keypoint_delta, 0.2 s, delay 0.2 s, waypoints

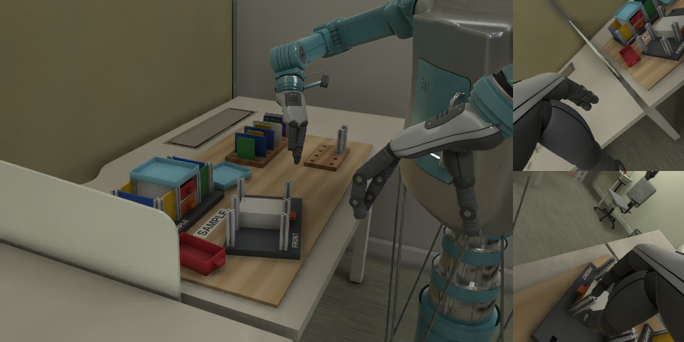R 94 385 966, 2 100 -7, -2 -7 -100, 12, tips 15 28 124, 15 66 125, 7 43 74. L 183 256 469, 0 100 0, 91 0 -40, 96, tips 15 12 123, 21 -106 124, 4 -106 125. Base. Camera 1278, 1 40 92, 100 -2 0

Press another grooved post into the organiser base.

R547488621513498514542497510t499501499i500500500m500500499 L501500500499501501498499499 B500500500
